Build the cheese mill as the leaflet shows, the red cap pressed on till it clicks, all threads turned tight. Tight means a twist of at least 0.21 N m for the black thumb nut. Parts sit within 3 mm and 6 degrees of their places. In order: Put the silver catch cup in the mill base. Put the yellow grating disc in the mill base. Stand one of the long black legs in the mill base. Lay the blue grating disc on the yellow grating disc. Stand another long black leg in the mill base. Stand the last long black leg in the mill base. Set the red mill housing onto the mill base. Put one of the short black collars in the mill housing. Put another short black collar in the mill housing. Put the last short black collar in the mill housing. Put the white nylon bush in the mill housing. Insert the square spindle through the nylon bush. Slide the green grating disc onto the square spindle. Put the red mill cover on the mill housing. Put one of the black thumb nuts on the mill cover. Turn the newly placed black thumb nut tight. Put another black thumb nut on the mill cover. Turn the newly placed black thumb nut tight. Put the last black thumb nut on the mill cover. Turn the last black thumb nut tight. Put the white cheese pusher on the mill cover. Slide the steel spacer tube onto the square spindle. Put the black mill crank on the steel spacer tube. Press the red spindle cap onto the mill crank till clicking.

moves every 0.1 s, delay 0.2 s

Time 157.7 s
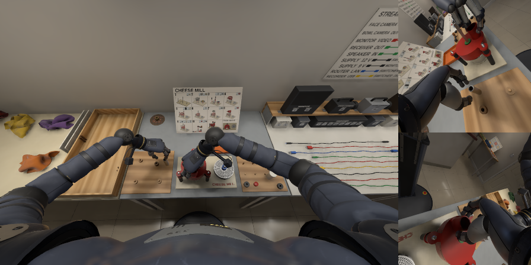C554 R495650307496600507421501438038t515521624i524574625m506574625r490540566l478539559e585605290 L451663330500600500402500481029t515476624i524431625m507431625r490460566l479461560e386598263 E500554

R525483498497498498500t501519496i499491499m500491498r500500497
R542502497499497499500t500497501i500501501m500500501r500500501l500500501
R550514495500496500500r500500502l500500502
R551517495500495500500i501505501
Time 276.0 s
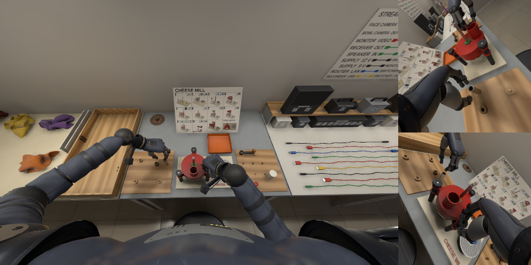C554 R513656308499600500467500594022t515528624i524564625m507566625r490541560l479540555e571628226 L451663330500600500402500481029t515476624i524431625m507431625r490460566l479461560e386598264 E500554

R500500500500505499500t500497500i500502500m500502500e513500517
R500500500500482500500t500497500i500504500m500503500
R501500500500462500500t500496500i500504500m500504500
R500500500500450500500t500498500i500505500m500502500r500500501l500500501e563482540
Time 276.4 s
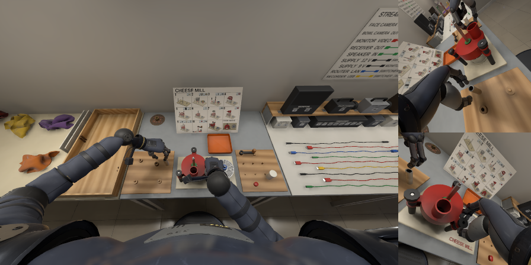C554 R513656308499600501494499600026t514526624i524566626m507568626r490541562l478540556e575628231 L451663330500600500402500481029t515476624i524431625m507431625r490460566l479461560e386598263 E500554

R500500500500445500500t501499500i499503500r500500502l500500502
R501500500500443500500
R501500500500443500500r500500502l501500502
R500500501499444501500i500499500r500500502e523469554
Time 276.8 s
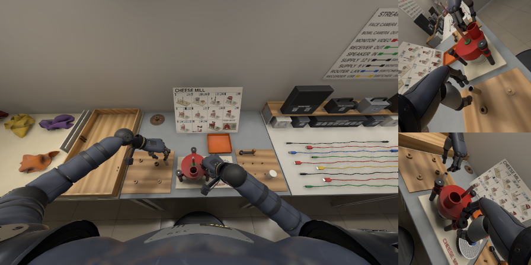C554 R512656307500600501429500570032t515523624i524571626m507570626r490541563l478540557e599618251 L451663330500600500402500481029t515476624i524431625m507431625r490460566l479461560e385598263 E500554

R500499501499445501500
R500498500499444501500l500500501
R500499500499444501500r500499501
R498499500499443501500
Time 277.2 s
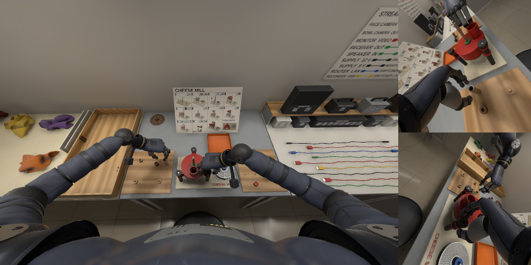C554 R513656308501600501400501495032t515523625i524570626m507570626r490541565l479540559e604607273 L451663330500600500402500481029t515476624i524431625m507431625r490460566l479461560e386598263 E500554

R498499500500443501500
R498498500500444500500t500501500i500498500m500499500
R499499500500444500500t500506499i500496499m500497499
R499499500499445500500t500504500i500495500m500496500
